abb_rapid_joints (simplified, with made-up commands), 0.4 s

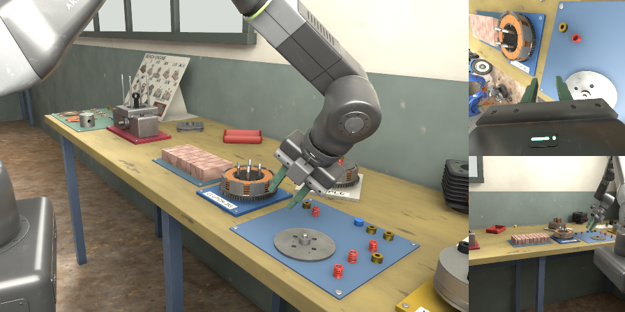R joints 7 56 73 35 69 -58, 573 -1 71, -14 56 -82, 50 -68 -54, 36. Torso joints 472. Base. Camera 215 -562 360, 39 87 -31, 91 -41 2
MoveAbsJ [7.4,56.1,72.9,34.7,69.3,-58.0], v10, fine, tool0;
g_MoveTo 36.4;
Set_torso [472.4];
Set_base [0.0,0.0,0.0];

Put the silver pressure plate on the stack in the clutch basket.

MoveAbsJ [4.6,53.2,76.5,21.2,60.4,-58.4], v150, fine, tool0;
Set_base [-0.2,0.0,0.0];
